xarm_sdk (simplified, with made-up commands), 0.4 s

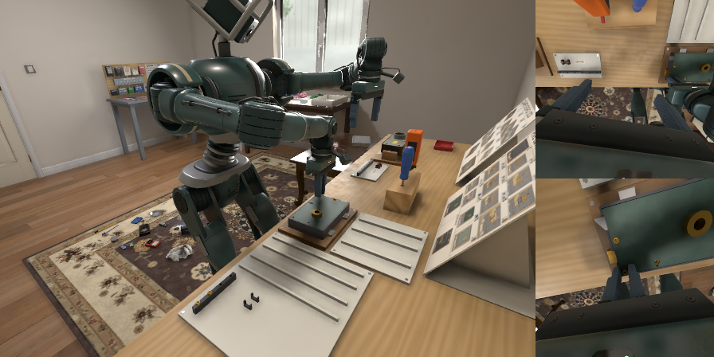R 347 52 49, -1 0 -100, 1 -100 0, 14. L 401 237 246, -1 0 -100, -22 -98 0, 110. Base. Camera 699 -649 454, -57 71 -42, 79 61 -3
right.set_servo_cartesian([347.2, 52.2, 49.1, 179.8, 0.3, 0.3])
right.set_gripper_position(108)
left.set_servo_cartesian([400.7, 237.0, 245.6, -180.0, 0.5, -12.6])
left.set_gripper_position(850)
base.move(0.0, 0.0, 0.0)

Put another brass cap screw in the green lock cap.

right.set_servo_cartesian([347.2, 29.3, 68.2, 179.8, 0.3, 0.3])
left.set_servo_cartesian([400.8, 237.0, 245.6, -180.0, 0.6, -12.6])
base.move(0.0, -0.2, 0.0)
